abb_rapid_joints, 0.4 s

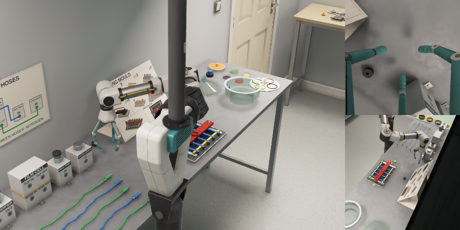R joints 62 64 -76 108 74 -83 -62, 522 -364 58, 0 0 -100, -27 96 0, 77, tips 0 -44 200, 38 22 200, -39 23 200. Torso joints 503. Base. Camera -611 1106 1298, 41 -76 -51, -88 -48 0
MoveAbsJ [61.8,63.8,-76.3,107.9,74.4,-82.6,-61.8], vmax, fine, tool0;
g_MoveTo 76.7;
Set_thumb [0.0,-44.2,200.0];
Set_index [38.4,22.5,199.8];
Set_middle [-39.3,22.9,200.1];
Set_torso [502.6];
Set_base [0.0,0.0,0.0];

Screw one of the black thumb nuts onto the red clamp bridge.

MoveAbsJ [61.6,64.1,-76.3,107.8,74.5,-82.3,-62.2], vmax, fine, tool0;
g_MoveTo 76.5;
Set_thumb [0.0,-44.6,200.0];
Set_index [38.1,22.4,199.8];
Set_middle [-39.0,22.7,200.1];
Set_base [12.0,29.6,0.0];
